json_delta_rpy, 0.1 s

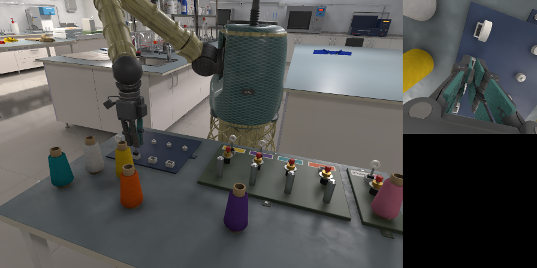R 660 -381 73, 0 0 -100, -98 20 0, 7. Camera 1363 -63 455, -90 -12 -43, -14 99 3

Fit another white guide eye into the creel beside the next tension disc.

{"arm": {"position": {"x": 0.0, "y": 0.1, "z": 7.7}, "grip": 0.00}}
